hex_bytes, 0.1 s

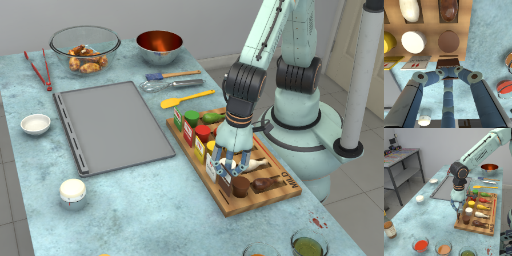R 140 761 830, -4 100 -3, -12 -4 -99, 0, tips 0 -7 146, 6 3 146, -8 6 147. Base. Camera 871, 4 61 79, 100 -7 0

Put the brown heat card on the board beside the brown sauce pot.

8007FF8088017FE80FFF9800800800800800800800800800800800800
